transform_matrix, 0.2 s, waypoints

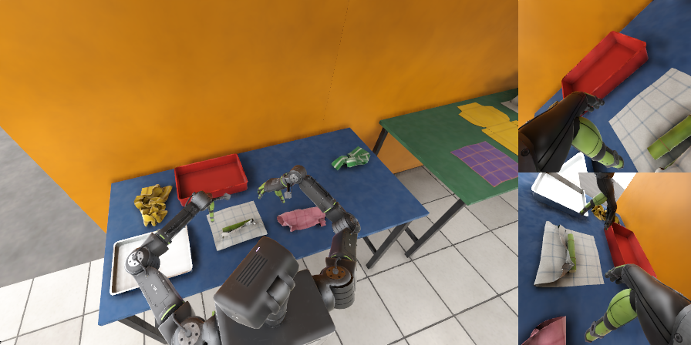R 545 -195 919, 0 1 -100, 56 83 1, 96, tips 15 -12 123, 21 106 124, 3 106 125, -13 107 121, -28 105 102. L 584 99 908, -8 1 -100, -99 8 8, 96, tips 15 12 123, 21 -106 124, 4 -107 125, -13 -107 121, -28 -103 103. Base. Camera -119 72 1909, 64 -20 -74, -31 -95 -2
right matrix: -0.826 0.563 -0.001 0.545 0.563 0.826 0.010 -0.195 0.007 0.008 -1.000 0.919; gripper: 0.096; thumb: 0.015 -0.012 0.123; index: 0.021 0.106 0.124; middle: 0.003 0.106 0.125; ring: -0.013 0.107 0.121; little: -0.028 0.105 0.102
left matrix: -0.084 -0.993 -0.079 0.584 -0.996 0.084 0.006 0.099 0.001 0.079 -0.997 0.908; gripper: 0.096; thumb: 0.015 0.012 0.123; index: 0.021 -0.106 0.124; middle: 0.004 -0.107 0.125; ring: -0.013 -0.107 0.121; little: -0.028 -0.103 0.103
base: 0.000 0.000 0.000

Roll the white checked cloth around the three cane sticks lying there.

right matrix: -0.826 0.563 -0.003 0.547 0.563 0.826 0.007 -0.192 0.006 0.005 -1.000 0.919; index: 0.021 0.105 0.124; middle: 0.004 0.106 0.125
left matrix: -0.084 -0.993 -0.081 0.585 -0.996 0.085 0.003 0.102 0.004 0.080 -0.997 0.906; thumb: 0.015 0.011 0.123; middle: 0.004 -0.106 0.125; ring: -0.013 -0.106 0.121; little: -0.028 -0.104 0.103
base: -0.010 -0.012 0.000
